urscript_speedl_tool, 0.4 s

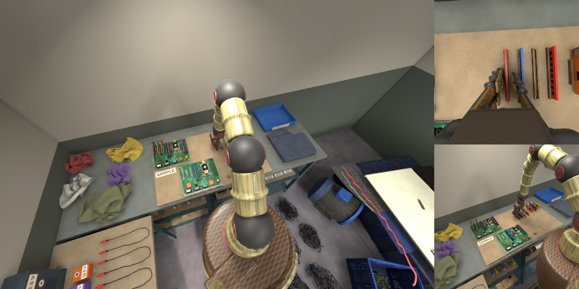R -16 993 745, -11 94 33, 95 0 30, 20. Base. Camera 1044, 0 81 59, 100 0 0

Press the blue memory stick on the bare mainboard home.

speedl(in_tool([0.024, 0.001, -0.060, 0.01, -0.01, 0.09]), a=5)
rq_move(216)
set_base([0.000, 0.000, 0.000])
